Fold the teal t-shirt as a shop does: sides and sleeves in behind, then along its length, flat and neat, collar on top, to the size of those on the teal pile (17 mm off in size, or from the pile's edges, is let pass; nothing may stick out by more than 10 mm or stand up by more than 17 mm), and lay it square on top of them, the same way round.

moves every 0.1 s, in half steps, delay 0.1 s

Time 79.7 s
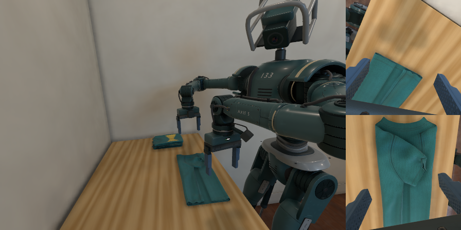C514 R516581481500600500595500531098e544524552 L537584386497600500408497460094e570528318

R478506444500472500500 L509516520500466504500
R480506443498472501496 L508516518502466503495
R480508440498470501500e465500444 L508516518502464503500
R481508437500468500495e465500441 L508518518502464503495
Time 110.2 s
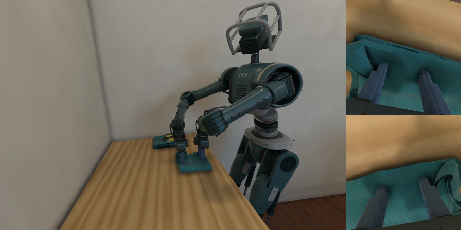C514 R504624484504600504492497600050e522547551 L533624488489599503509504400050e536550414

R499502510 L499502507
R500502509500500500508 L499502507500500500508
R500502509 L499502510
R499502510500500500509 L499502510500500500508
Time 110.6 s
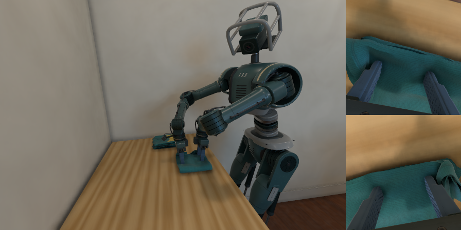C514 R503624486504600503492497600065e522547553 L533624490489599503509504400066e536550416

R499502510 L499500510
R499502510500500500509 L498502508500500500508
R499502510 L498502508
R500502509502500499508 L499502510500500500509
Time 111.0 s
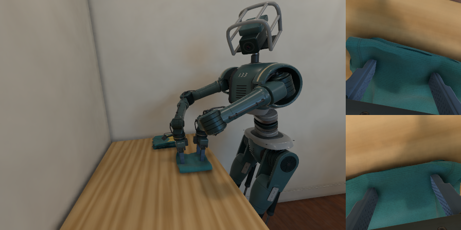C514 R503624488503600503492497600082e522547555 L532624492489599502509503400081e536551418

R499504510 L499502510
R499502510500500500508 L499502510502500499508
R499502510 L499502510
R498502508500500500509 L498502508500500500508
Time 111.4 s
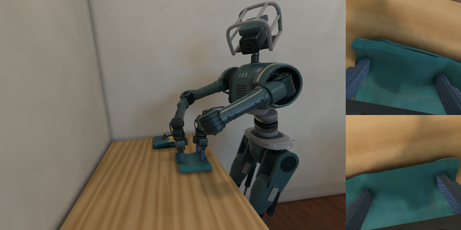C514 R503624490504600503492497600097e522547556 L532624494489599502509503400098e536551420

R499504510 L499502510
R500504509 L499502510
R499502507
R500502504503500501497
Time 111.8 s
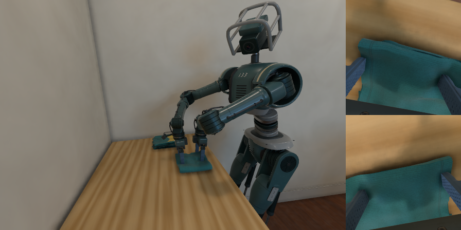C514 R503624491503600503491498600107e523547558 L532624496489599502509503400106e535551422

R499502503503500501509
hold
hold
hold
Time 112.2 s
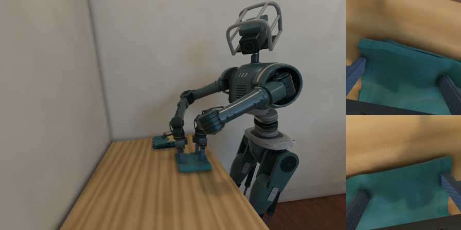C514 R503624492503600503491497600106e523547559 L532624496489599502509503400106e535552422

hold
R500490500 L500488500501500502500
R500478500502500499500 L500476500502500503500
R499468498 L500468500500500504500
R499464498500500500500 L499464498
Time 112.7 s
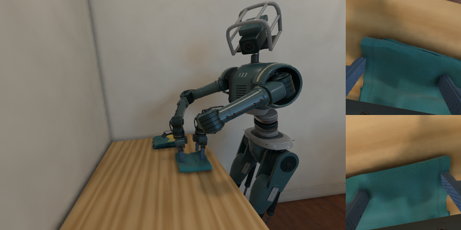C514 R503622492503600503491497600106e522545559 L532622496488599502509503400106e535550422

R501462497498500501500 L499462498
R500462496 L500460496499500498500
R498458492497500499500 L502458495497500499500
R499458489 L504458491e493472495
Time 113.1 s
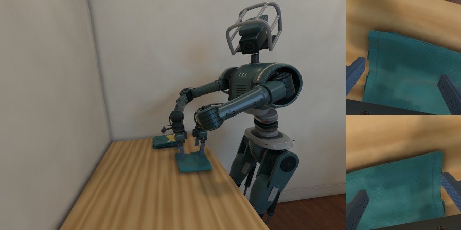C514 R503614491503600503491497600106e521542560 L532614495487599502509503400106e534547421

R500460488 L507458487e493468488
R501458481 L508460482499500498500e497474486
R502460478 L507460480
R501464477 L507462480
